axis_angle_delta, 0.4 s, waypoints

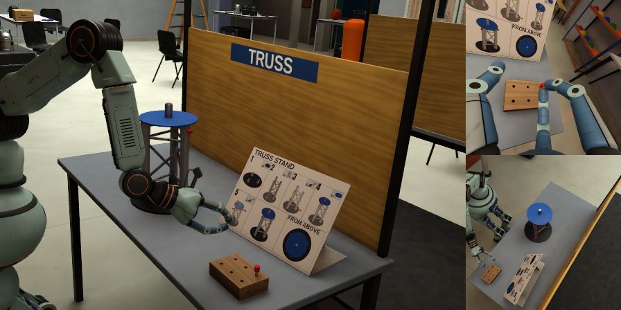R 296 -544 902, 72 -53 -45, -59 -81 1, 47, tips 0 -75 147, 9 5 146, -9 5 147. Base. Camera -548 -1309 1484, 70 63 -33, 68 -73 6

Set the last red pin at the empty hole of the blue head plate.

position: 0.2 -5.7 -6.4; rotation: 0.38 0.30 -0.87 6.2; gripper: 4.7; thumb: 0.0 -0.1 0.0; index: 0.0 0.0 0.0; middle: 0.0 0.0 0.0
